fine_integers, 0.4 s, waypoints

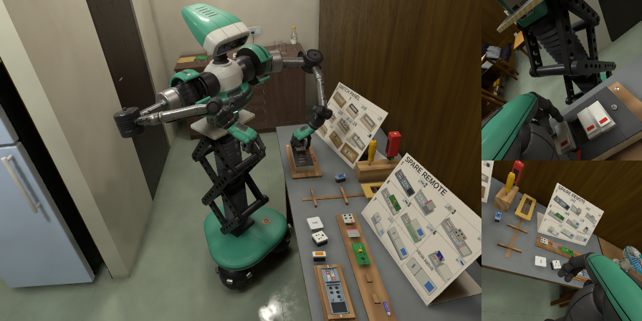R 412 -252 316, 1 0 -100, 91 41 1, 66, tips 16 6 125, 23 87 126, 6 87 126, -10 40 66, -21 39 60. L 309 196 72, -2 1 -100, 71 71 0, 33, tips 15 -14 124, 15 -79 125, 6 -44 72, -10 -40 62, -22 -40 57. Base. Camera 1169 -963 993, -62 55 -56, 71 70 -10
41221,-25213,31628,17005,26350,41,6610,1569,581,12463,2341,8700,12567,645,8681,12567,-968,4039,6577,-2124,3896,5950,30917,19576,7171,-11969,-28835,-92,3276,1473,-1386,12431,1491,-7918,12512,638,-4405,7212,-972,-4005,6214,-2151,-3966,5683,0,0,0

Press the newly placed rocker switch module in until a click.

41193,-25217,31636,17005,26349,43,6641,1617,593,12462,2332,8745,12565,642,8697,12569,-976,4033,6555,-2100,3898,5957,31032,19586,8835,-12137,-29263,-1509,1325,1479,-2734,12436,1492,-6557,12515,638,-4383,7368,-973,-4006,6573,-2077,-3897,5965,1,6,-6
